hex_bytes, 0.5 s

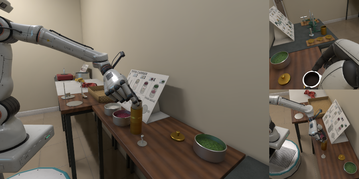R 10 198 584, 67 74 3, 5 0 -100, 26, tips 21 35 176, 22 101 178, 9 64 89, -14 61 80, -31 60 72. Camera 1145, 1 24 97, 100 -3 0

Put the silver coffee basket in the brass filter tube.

7587FE8BB800800800EB5800800800800800800800800800800800800800800800
